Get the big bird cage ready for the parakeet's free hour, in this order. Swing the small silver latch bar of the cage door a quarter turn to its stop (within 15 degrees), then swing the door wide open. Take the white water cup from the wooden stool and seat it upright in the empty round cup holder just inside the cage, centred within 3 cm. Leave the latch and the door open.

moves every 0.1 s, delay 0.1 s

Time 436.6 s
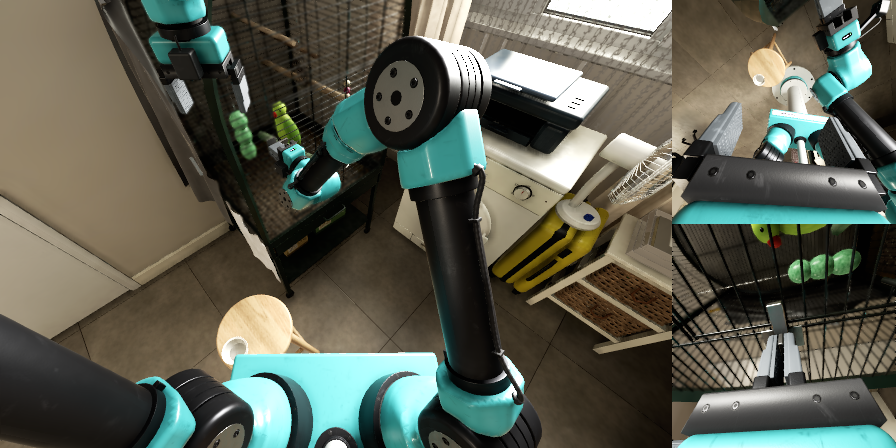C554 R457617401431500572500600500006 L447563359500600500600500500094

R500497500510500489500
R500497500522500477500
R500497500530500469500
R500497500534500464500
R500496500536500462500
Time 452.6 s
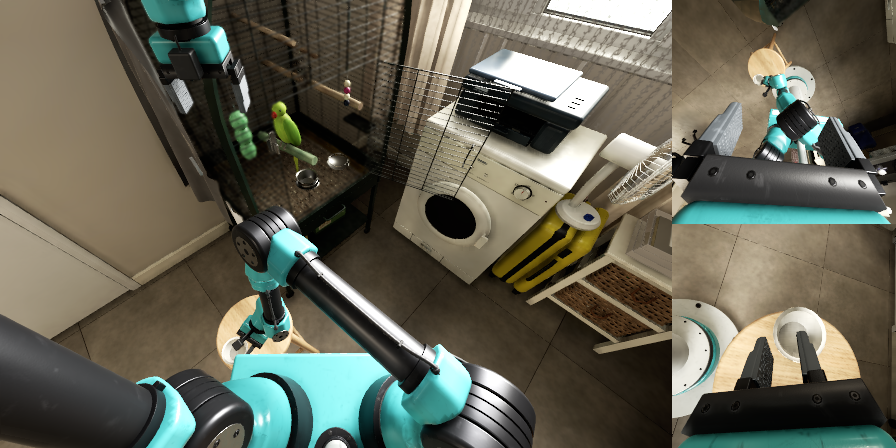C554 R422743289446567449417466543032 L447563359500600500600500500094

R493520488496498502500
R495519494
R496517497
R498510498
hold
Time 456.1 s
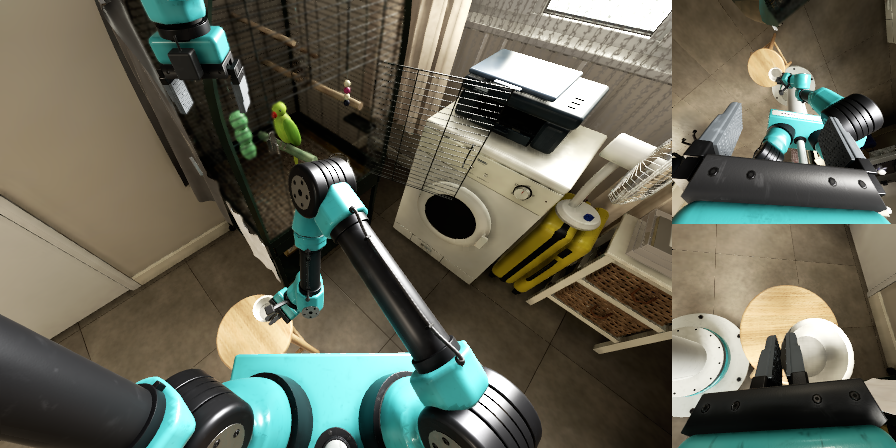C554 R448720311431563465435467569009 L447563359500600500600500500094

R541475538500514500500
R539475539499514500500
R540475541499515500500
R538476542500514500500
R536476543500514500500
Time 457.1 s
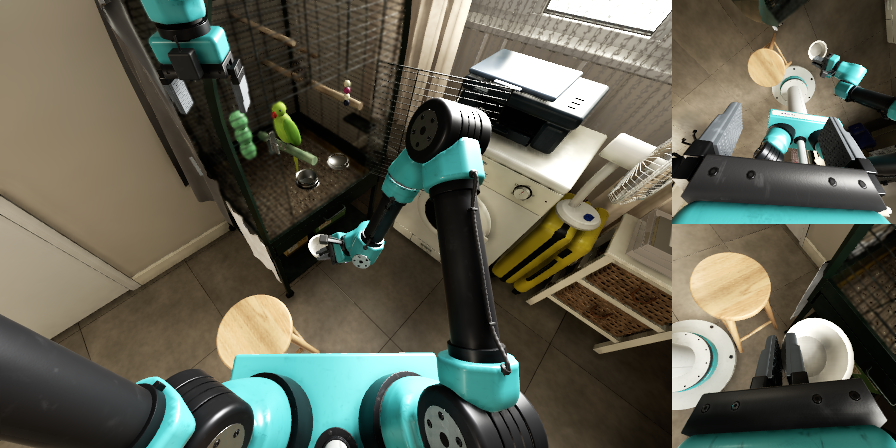C554 R489694359422563504480469593009 L447563359500600500600500500094

R526479552500514500500
R525480553500514500500
R523481554500515500500
R522482555500515500500
R521482556500514500500
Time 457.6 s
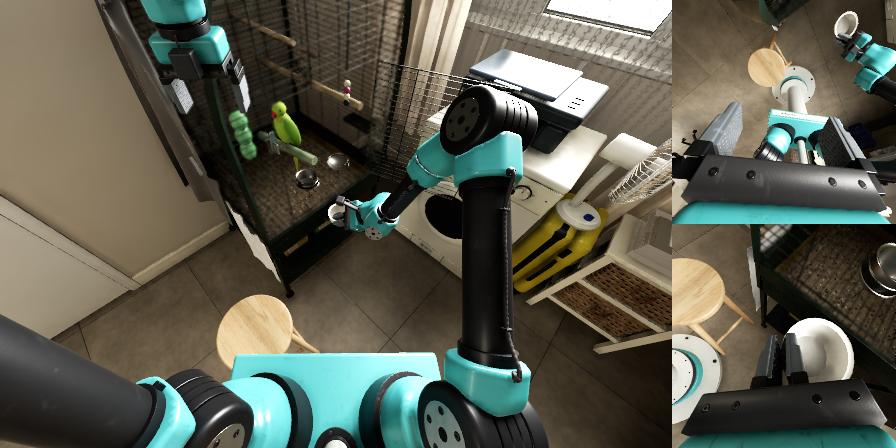C554 R502683388427563525506470595009 L447563359500600500600500500094

R520482557500514499500
R519483557500515499500
R516485558500515500500
R512488559500513500500
R505492556500508500500
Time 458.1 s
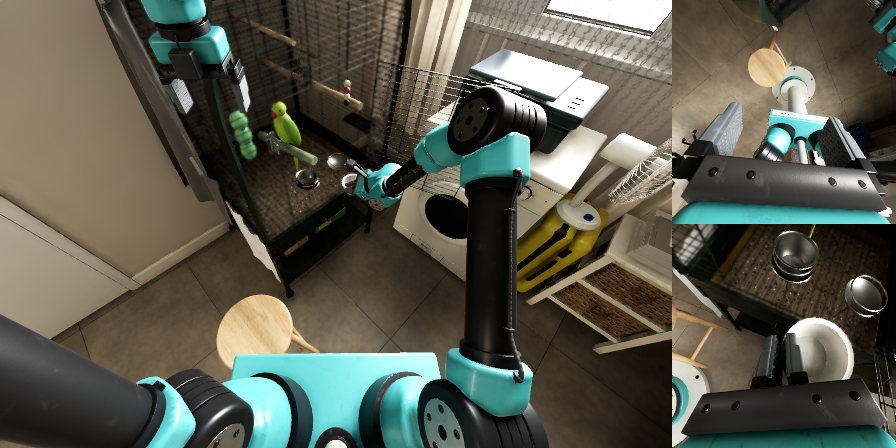C554 R513673423437564544533470590009 L447563359500600500600500500094

R499496551500504500500
R497498543
R497499533
R498500519501500500500
R498501507
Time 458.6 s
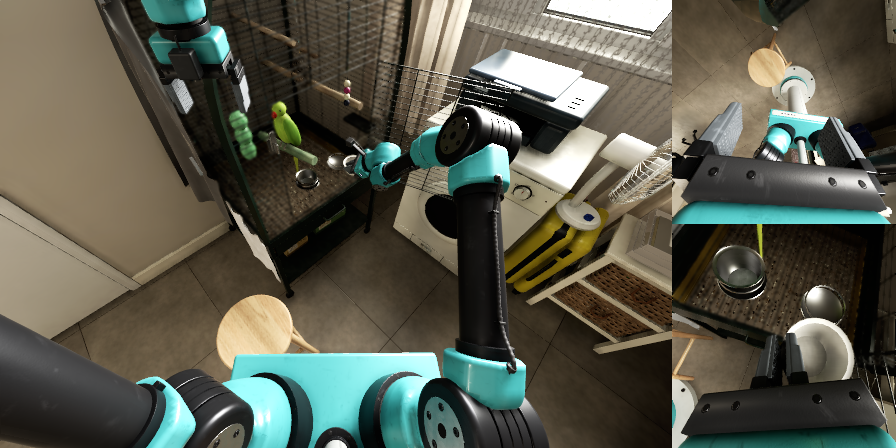C554 R512672443439564546536471589009 L447563359500600500600500500094

hold
R499500500
hold
hold
R494501509
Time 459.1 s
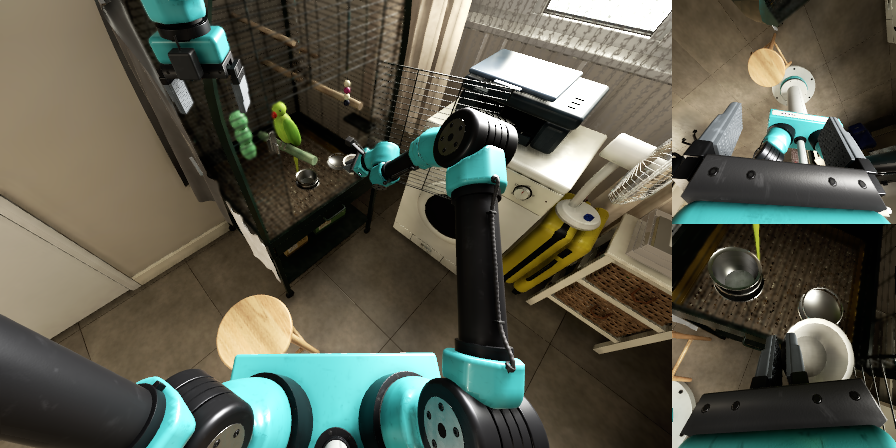C554 R512672444439564547536470588009 L447563359500600500600500500094

R488502519
R482503526
R479502531500500501500
R478503532
R480503532
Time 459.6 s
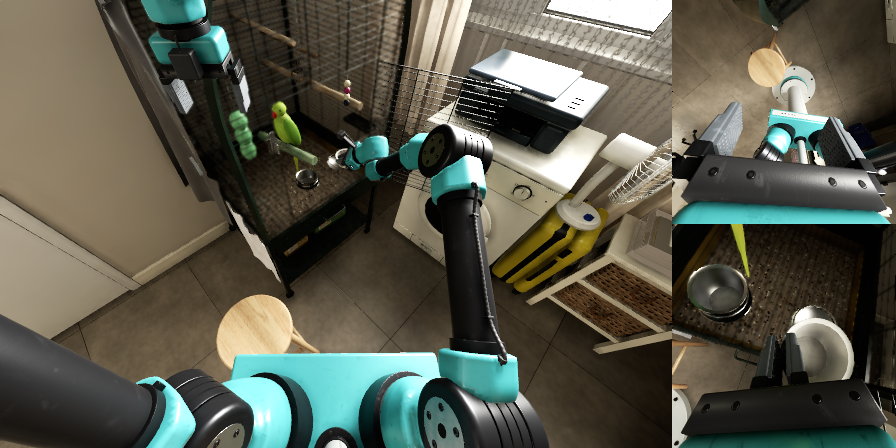C554 R502674458439564546536471589009 L447563359500600500600500500094

R482507528
R485513523
R491517515
R497519506
R499518502
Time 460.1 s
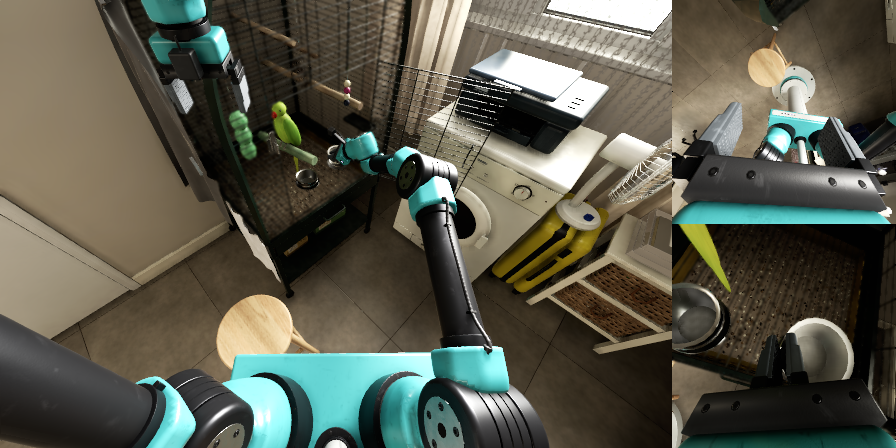C554 R496680467438564546536471589009 L447563359500600500600500500094

R500515501
R500509500
hold
hold
hold
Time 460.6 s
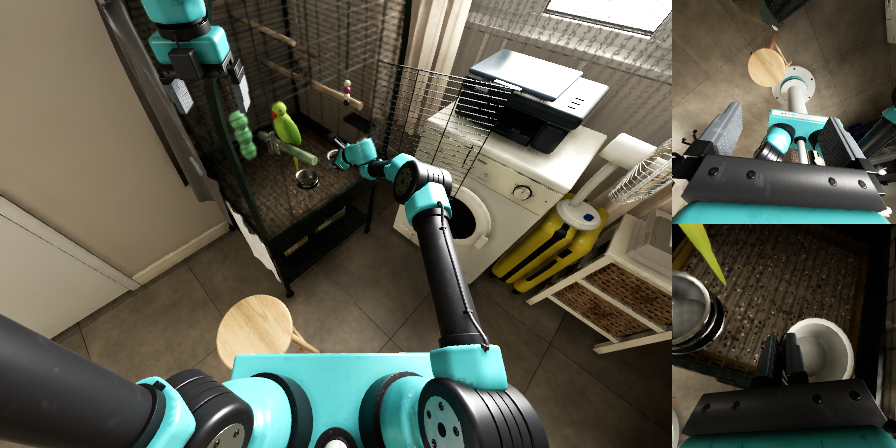C554 R495685468438564546536471589009 L447563359500600500600500500094

R501500500500500500519
hold
hold
hold
hold
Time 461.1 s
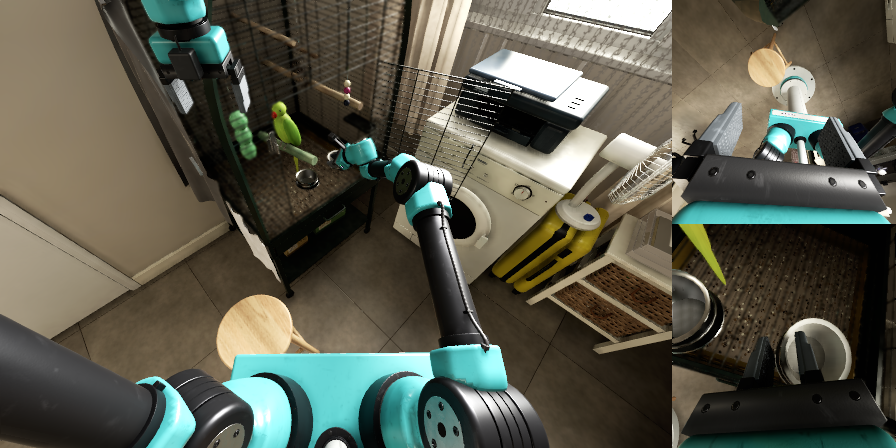C554 R496685468438564546536471589028 L447563359500600500600500500094

hold
R500494498
R501482493
R506474487
R513474479
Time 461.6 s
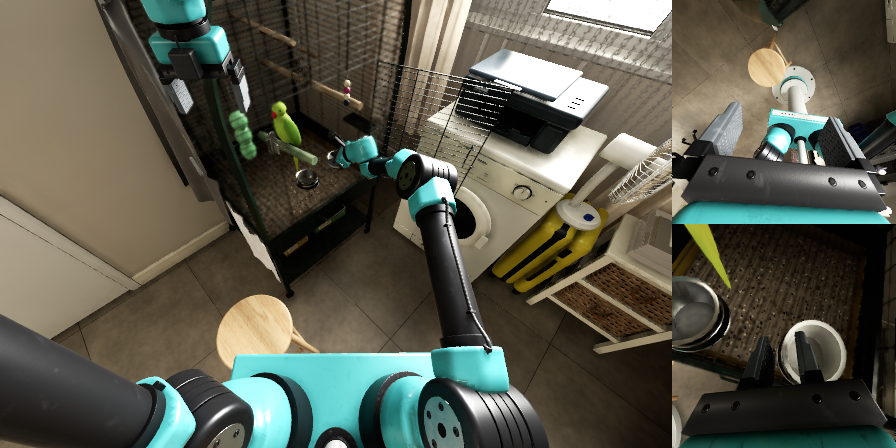C554 R496680466438564546536471589028 L447563359500600500600500500094

R521480473500500500503
R527488468
R531495464499500499517
R533497462
R535496462499500500522
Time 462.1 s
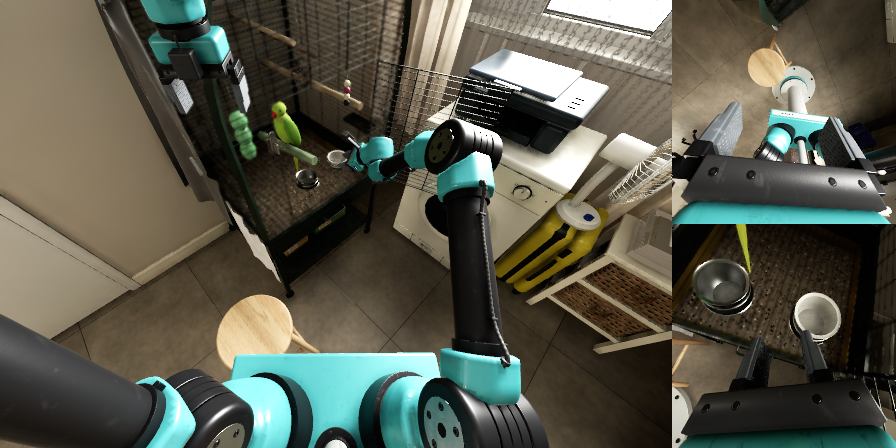C554 R510672449438564546536471588044 L447563359500600500600500500094

R535497463
R530497467500500500515
R522498475
R514499484
R507500493
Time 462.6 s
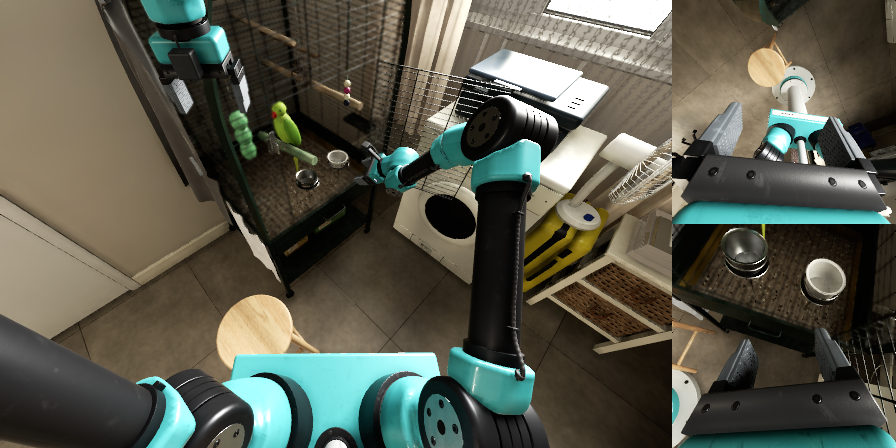C554 R526670433438563547537471588070 L447563359500600500600500500094

hold
hold
hold
R500500500
hold
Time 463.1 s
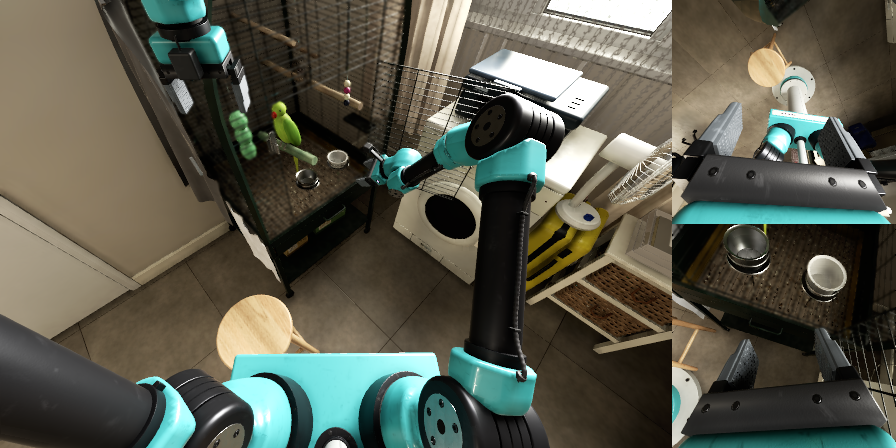C554 R527670432438564546537471588070 L447563359500600500600500500094

hold
hold
hold
hold
hold
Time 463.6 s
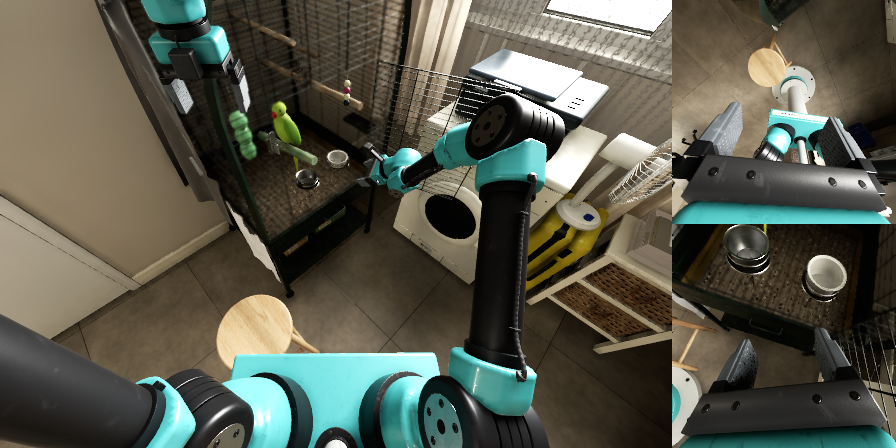C554 R527670432438564546536471588070 L447563359500600500600500500094

hold
hold
hold
hold
hold
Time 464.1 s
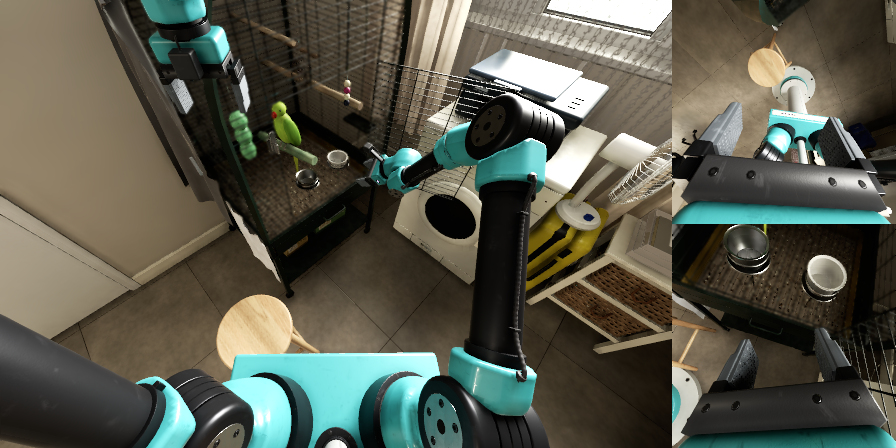C554 R527670432438564546536471588070 L447563359500600500600500500094

done
